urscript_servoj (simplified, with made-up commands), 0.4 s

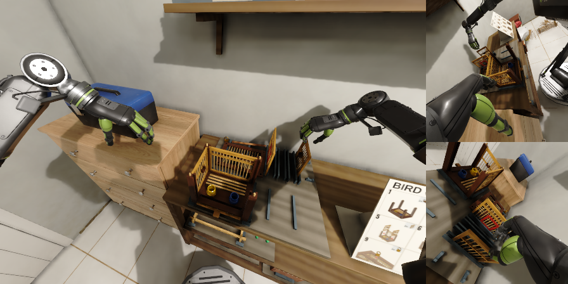R joints 89 62 -87 52 125 -79 -90, 542 -467 1015, 16 -5 -99, 29 96 0, 26, tips 15 26 125, 21 67 125, 4 68 125, -13 68 121, -27 70 109. L joints 80 52 -51 92 113 -96 -44, 452 225 1135, 0 0 -100, -1 100 0, 96, tips 15 12 123, 21 -106 124, 4 -106 125, -13 -107 122, -28 -104 102. Torso joints 450. Base. Camera 107 -7 1426, 74 -5 -67, -7 -100 0
right: servoj([1.5472, 1.0856, -1.5120, 0.9121, 2.1732, -1.3766, -1.5624])
right: rq_move(185)
right: set_thumb([0.015, 0.026, 0.125])
right: set_index([0.021, 0.067, 0.125])
right: set_middle([0.004, 0.068, 0.125])
right: set_ring([-0.013, 0.068, 0.121])
right: set_little([-0.027, 0.070, 0.109])
left: servoj([1.3883, 0.9094, -0.8863, 1.5991, 1.9641, -1.6785, -0.7696])
left: rq_move(0)
left: set_thumb([0.015, 0.012, 0.123])
left: set_index([0.021, -0.106, 0.124])
left: set_middle([0.004, -0.106, 0.125])
left: set_ring([-0.013, -0.107, 0.122])
left: set_little([-0.028, -0.104, 0.102])
set_torso([0.450])
set_base([0.000, 0.000, 0.0000])

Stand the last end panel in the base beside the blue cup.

right: servoj([1.5231, 1.0755, -1.5056, 0.8700, 2.1748, -1.3726, -1.6063])
right: rq_move(184)
right: set_index([0.021, 0.068, 0.125])
right: set_ring([-0.013, 0.067, 0.121])
